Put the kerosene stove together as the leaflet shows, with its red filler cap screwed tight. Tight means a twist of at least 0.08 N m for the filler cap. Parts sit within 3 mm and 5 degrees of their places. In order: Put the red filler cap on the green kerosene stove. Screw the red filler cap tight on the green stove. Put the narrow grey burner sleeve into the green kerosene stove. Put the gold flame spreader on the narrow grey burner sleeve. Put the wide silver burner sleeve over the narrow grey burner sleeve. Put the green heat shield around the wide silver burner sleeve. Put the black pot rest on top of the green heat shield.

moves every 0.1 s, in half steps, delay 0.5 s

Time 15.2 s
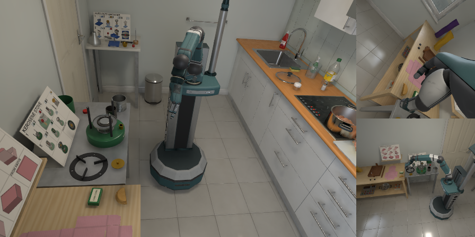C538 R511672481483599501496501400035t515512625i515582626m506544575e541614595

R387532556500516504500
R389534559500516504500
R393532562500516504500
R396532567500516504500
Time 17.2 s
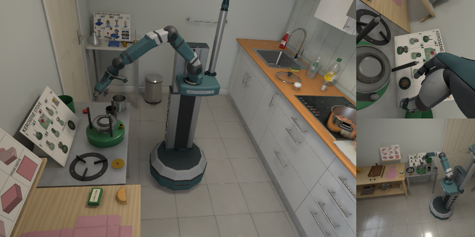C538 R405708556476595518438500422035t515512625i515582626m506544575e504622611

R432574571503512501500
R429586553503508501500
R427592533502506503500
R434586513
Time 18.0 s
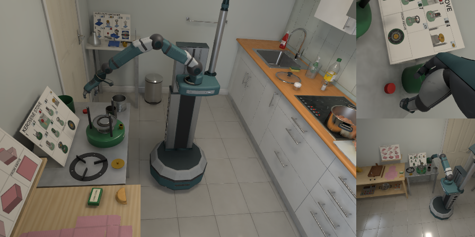C538 R376735592479594526423501436035t515513625i515582626m506544575e483639620

R499504498
hold
hold
R500510500
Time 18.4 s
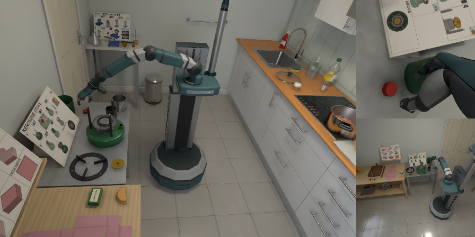C538 R365749592479594527423501437035t515513625i515582626m506544575e474658619

R501522502
R503538501
R504550502
R501550502
R501544502
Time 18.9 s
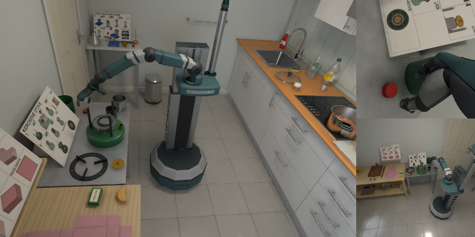C538 R364750592478594527423500437035t515513625i515582626m506544575e473661619

R501536502
R500526500
hold
hold
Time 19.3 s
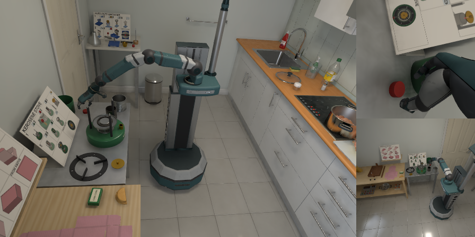C538 R365757592478594527423500437035t515513625i515582626m506544575e472665619

R500500500
hold
Rt500504500i500495500
hold
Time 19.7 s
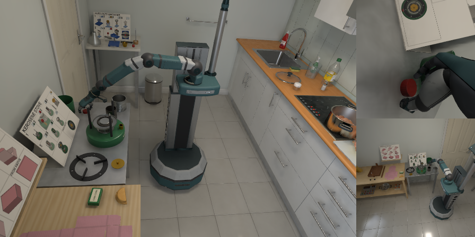C538 R365766592478594527423500437035t515513625i515582626m506544575e470671619

Rt500504500i500495500
Rt500504500i500495500
Rt500504500i500495500
Rt500504500i500494500
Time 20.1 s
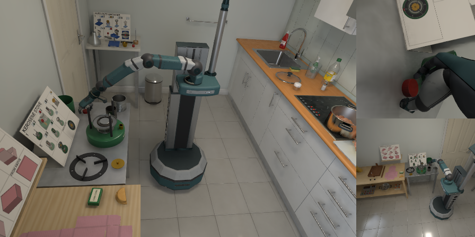C538 R365766592478594527423500437035t515513625i515582626m506544575e470672618

Rt500504500i500494500
Rt500504500i500494500
Rt500505500i500494500
Rt500502499i500497499
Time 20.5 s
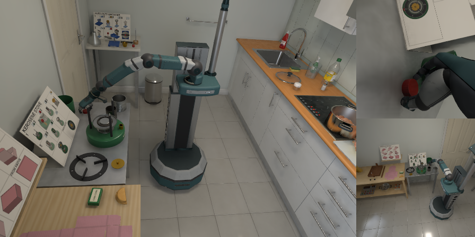C538 R365766592478594527423500437028t516517625i515576626m506544575e470672618

Rt500508498i501491497m500500498
Rt501514497i502486496m500500497
Rt501517496i502485496
Rm500500497
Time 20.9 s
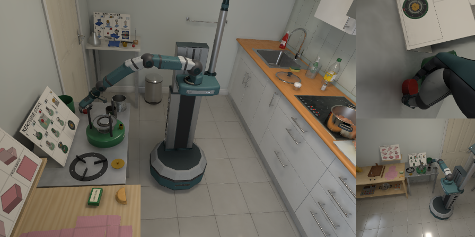C538 R365766592478594527423500437020t516521625i515569626m506543575e470672618

Rm500500497
Ri501485496m500500497
Rm500500497
R500498500
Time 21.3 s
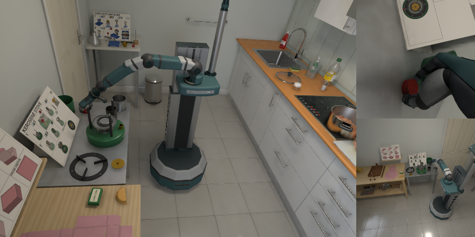C538 R365766592478594527423500437019t515522624i516567625m506544572e470672618

R502490499m500500497
R502478499
R500456500m500500497
R501440502
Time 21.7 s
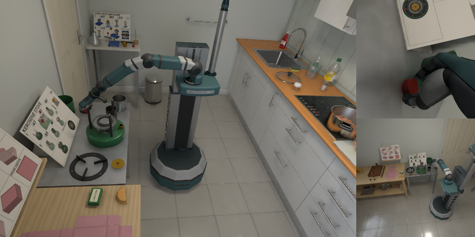C538 R365766592478594527423500437018t515523624i515568625m506544569e470672618

R501432502
R500434500m500501498
R500450500
R500470500
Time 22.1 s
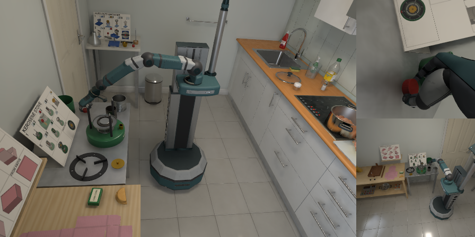C538 R365763592478594527423500437018t515523624i515568625m506544566e471670618

R500488500
hold
hold
R507488496
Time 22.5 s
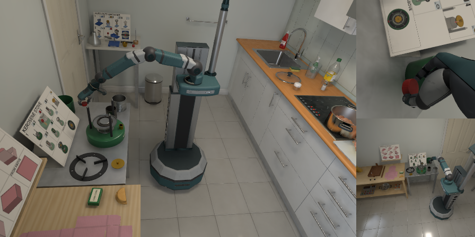C538 R365749592478594527423500437018t515523624i515568625m506544564e473660619

R515476489500498500500
R529456479500496500500
R543436471500494500500
R555418464500492500500
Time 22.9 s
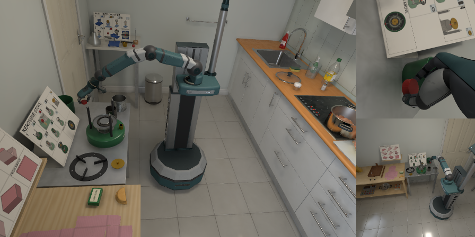C538 R365746592478594527423500437018t515523624i515568625m506545563e474658619

R564408459501492497500
R569406456501490497500
R572410452501490497500
R576418444499488498500
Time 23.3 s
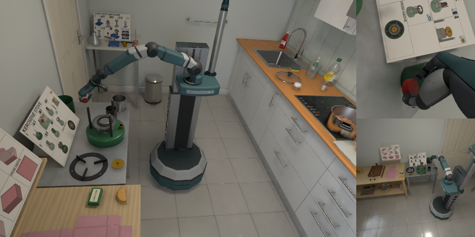C538 R369739589477594526424499435018t515523624i515568625m506545563e476652619

R581426437500486500500
R586440430502484499500
R591454425501482497500
R593470421501482497500
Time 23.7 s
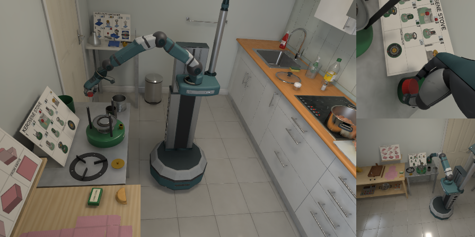C538 R383719580475594525429500430018t515523624i515568625m506545563e488634617

R597484419501480497500
R600502422500480500500
R599520424500480500500
R591548434499482498500
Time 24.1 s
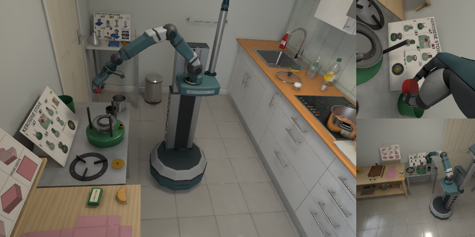C538 R401705566472594522437499422018t515523624i515568625m506545563e502620616

R579574445501484497500
R559598462502488499500
R539612475500492500500t500515497
R522608485
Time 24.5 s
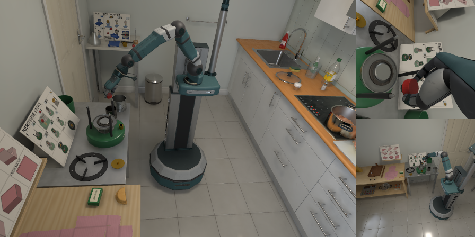C538 R422703550469594517450499414018t515523624i515568625m506545563e513614614

R509592492
R503564498
R502538499
R502518499
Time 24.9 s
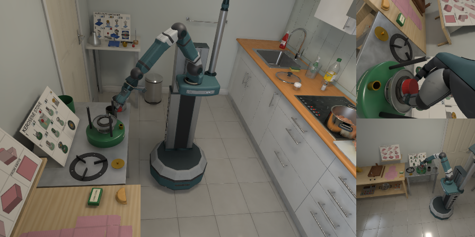C538 R437720541468594515459500409018t515523624i515568625m506545563e515615608

R502506499500500500500
hold
hold
R499510498
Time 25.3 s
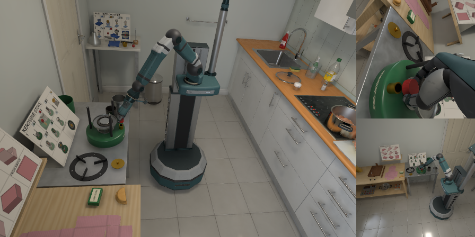C538 R439738540469594514460500408018t514523624i515568625m506545563e509623601

R499522498
R499524498
R499524498
R500522500
R500518500
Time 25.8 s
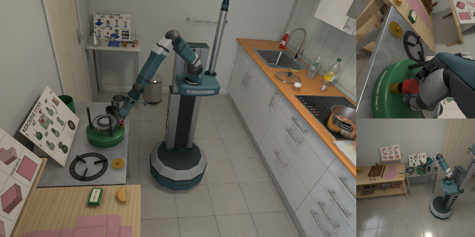C538 R439739539469594514460500408018t514523624i515568625m506545563e508624600

R500510500
R500502500
R500502500
hold
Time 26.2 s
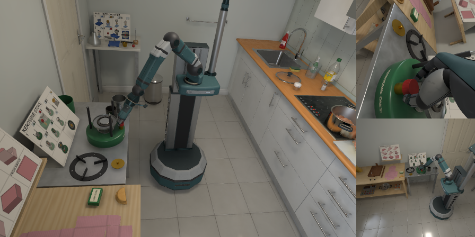C538 R439744539469594514460500408018t514523624i515568625m506545563e506627598

Rt501512497i502489497
Rt501504499i501496499
Rt500499500i500501500
Rt500497500i500503500
Rt500495500i500505500
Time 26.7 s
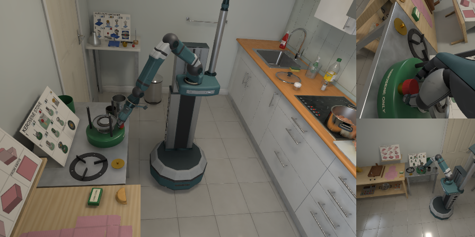C538 R439747539469594514460500408020t514522624i515568625m506545563e505628597

Rt500492500i500510500m500499505
Rt501495500m500498507
Rt501498500i500505500m500499509
hold
Rm500501504
R500498500m500500502
R501490502m500500502
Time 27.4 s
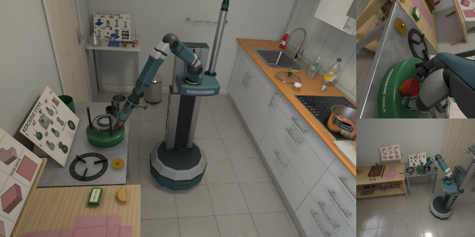C538 R439747539469594514460500408029t514516624i515575625m506544565e505628597

R505480504497504499500
R512470516490514494500
R521468529482526489500
R531476542472536488500
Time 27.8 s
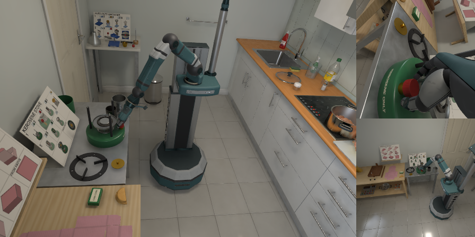C538 R439747539469594514460500408031t515515624i515578625m506544573e505628597

R538488550467540487500
R538498550468538488500
R533504546470532492500
R523506533478522494500
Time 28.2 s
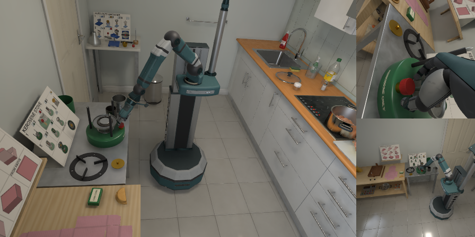C538 R441742541472595511453496412031t515515624i515578625m506543574e507625600

R515506519487512498500
R508504509
hold
R500500500500500500500
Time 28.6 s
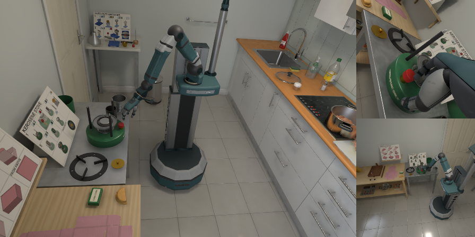C538 R449740551482598494430483431031t515515624i515578625m506543574e511618606

hold
R500500500i500501500
Rt516508501i501511500m500500506
Rt540527494i503530495m498511531
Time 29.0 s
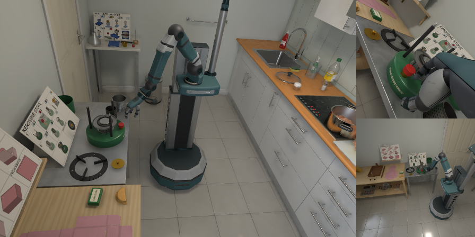C538 R452741555483598487424478438031t515515624i515578625m506543574e512617608

Rt553549478i507550484m497553551
Rt539565461i509549476m498597530
Rt503568453i509535477m500599497
Rt485548466
Rt485524482i503505496m501515490
Rt493504500i501497504m500493506
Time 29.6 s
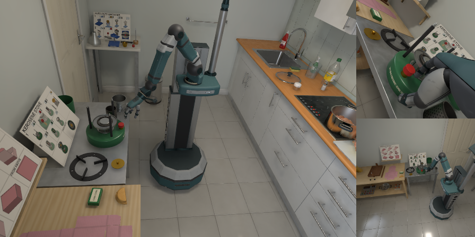C538 R452741555483598486424478439029t531522625i516590625m506543583e512617608

Rt497491511i502486513m500448521
Rt490484517i503480516m501405497
Rt480479517i503479515m501405456
Rt478485510i501485509m500441442
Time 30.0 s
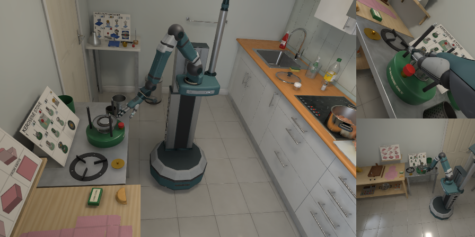C538 R452741555483598486424478439031t565597578i526640600m504647609e512617608

Rt485490504i500490505
Ri499492503
Rt499497501m500500493
R500502500t500497501m500501495
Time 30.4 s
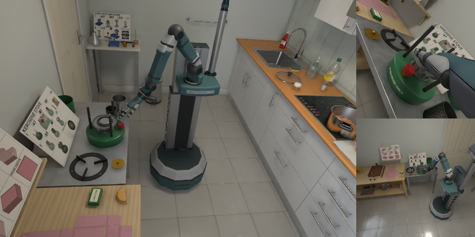C538 R452741555483598486424478439003t554596584i528629610m505598626e512617608

R497516499
R497530499
R499532498
R500524500
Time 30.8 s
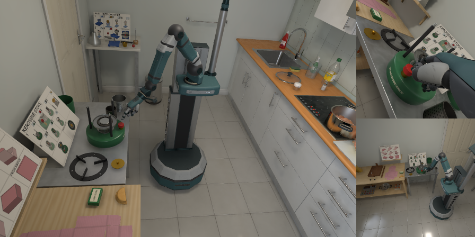C538 R452741555483598486424478439000t533581594i529613620m505539569e512617608

R500518500
R501514497
R504510491500498500500
R507508484502496499500
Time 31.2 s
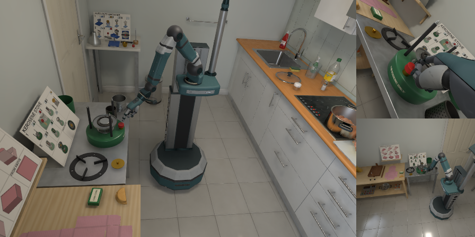C538 R452744554483598487424478439000t533578595i529610621m505540564e510620606

R502508476i501498501
R491506473502496496500
R483506478i502497502
R476506486502500499500
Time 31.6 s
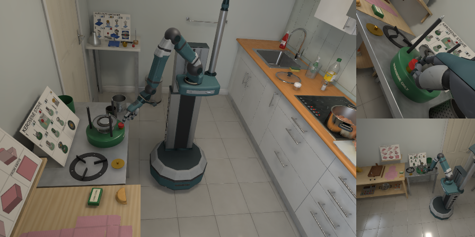C538 R451748554482597486424477439000t533578595i528611621m505540564e507622604

R473506497502504499500i502496502
R473508509502504496500
R479508519503506498500
R488508528503506498500
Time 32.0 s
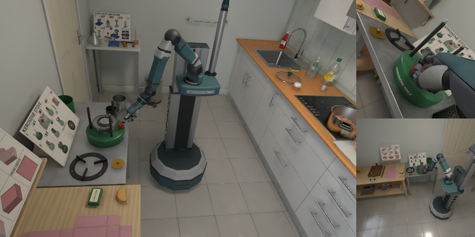C538 R451748550482597485426477437000t533578595i528612620m505540564e507623602

R500508532
R512506532503504498500i497494503
R519504526i497492503
R526504517503500498500i497491503
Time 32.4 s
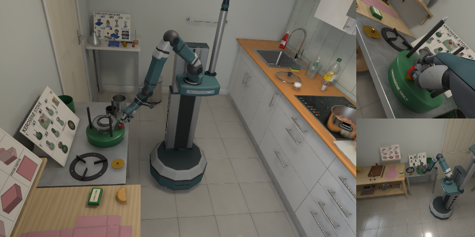C538 R446748548482597485425477439000t533578595i531611621m505540564e505625602

R529506506503496498500i498491503
R527506494503496498500
R521506484502494496500i499491503
R512506477503494498500
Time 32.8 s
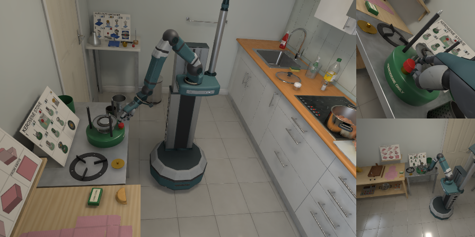C538 R446749554482597486423477441000t533578595i531615620m505540564e505624604

R502508471502494499500i501491503
R492508470i502491503
R483508478
R476510486504500495500i503494502
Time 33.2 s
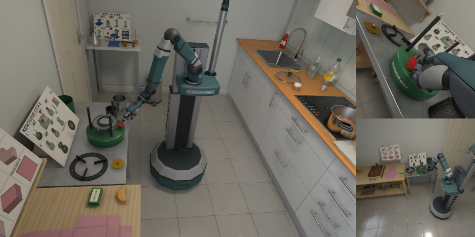C538 R452749555482597485424477439000t533578595i527612620m505540564e507623603

R473510497504502495500
R473510509502504496500i501497501
R479512519503506498500
R488510528505506497500i499498501
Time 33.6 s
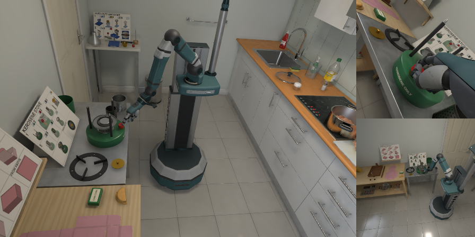C538 R451748550482597484426476437000t533578595i527608622m505540564e507624602

R500510532i498497501
R508508534
R519506528502502496500i497494502
R527506519502500496500i496492503
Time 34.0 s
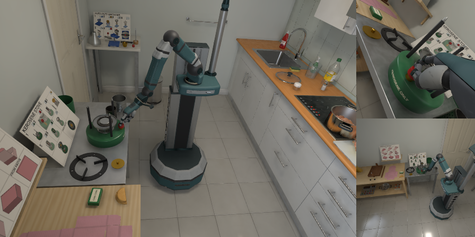C538 R446748548481597484425476439000t533578595i531607622m505540564e505625602

R529506506503496498500
R526506497503496498500
R520506486502494496500i499491503
R512506477
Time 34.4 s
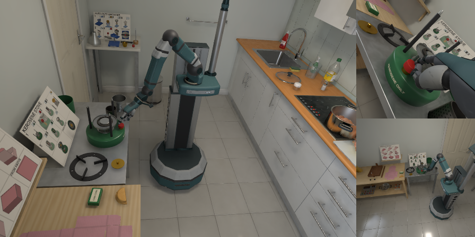C538 R446749554481597486423476441000t533578595i531612620m505540564e505625603

R502508471502494499500i501491503
R492508470
R483508478i502493503
R474510487504500495500i503494502
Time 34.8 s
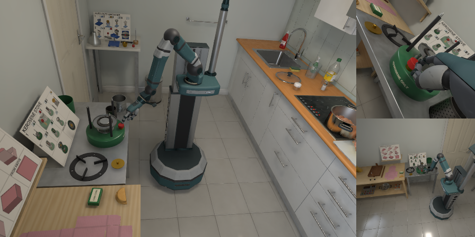C538 R451749555482597485424477440000t533578595i527612620m505540564e506623604

R473510497504502495500i502496502
R473512509502504496500
R480512521502506496500i500498501
R486510529504506495500
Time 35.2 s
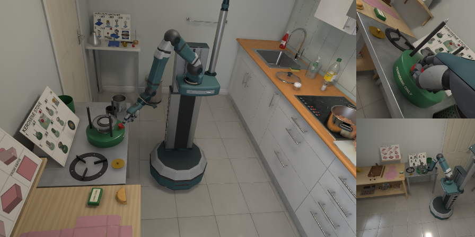C538 R451749550482597484426476437000t533578595i526608622m505540564e507624601

R498510533i498497501
R510508533503502498500
R519508528i497494502
R525506520i497492503
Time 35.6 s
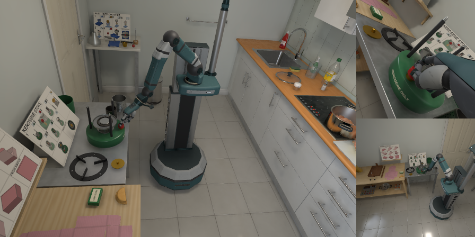C538 R446749548481597484425476439000t533578595i530608622m505540564e505626601

R527506507502498496500i497491503
R527506494503494498500i498491503
R521506484503494498500
R514506476502494496500i501491503
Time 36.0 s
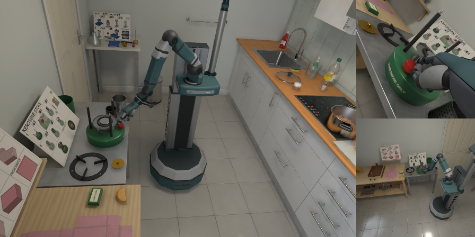C538 R446750554481597485423476441000t533578595i531612621m505540564e504625603

R504506470502494496500i501491503
R493508472
R483510478i502494502
R476512482505500497500
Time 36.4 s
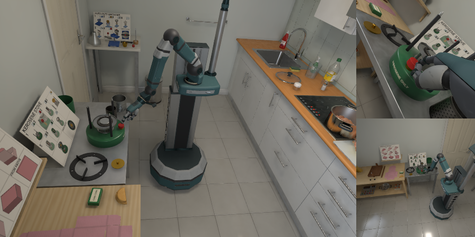C538 R451750555481597485424476440000t533578595i527612621m505540564e506624603

R471512494i504498501
R473510506505504497500
R480498514504504495500i502500500
R492482518i500501500
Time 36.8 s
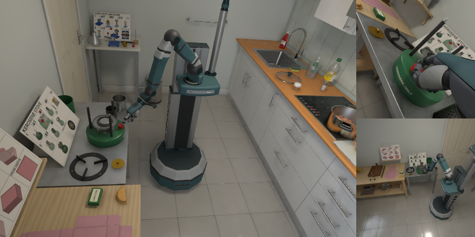C538 R451749550482597484425476438000t533578595i525606622m505540564e507624602

R519464528i499501500
R540452533i499504499
R532468523i498504498
R511490507
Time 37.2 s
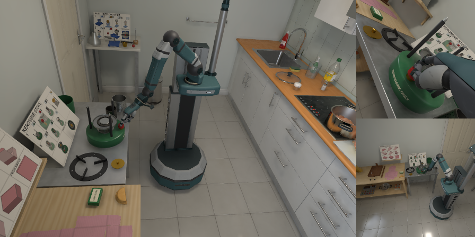C538 R447749548481597484425475439000t533578595i531604623m505540564e505626601

Ri499502499
hold
hold
Rt499494508i498500501
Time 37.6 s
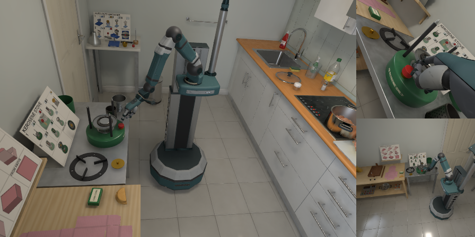C538 R450742553482597486424477439000t533578595i530606623m505540564e510619607

Rt496472524i493499502m501501503
Rt491443531i491497502m501502507
Rt485422522i490495502m501501507
Rt486442509i492496501m500501506
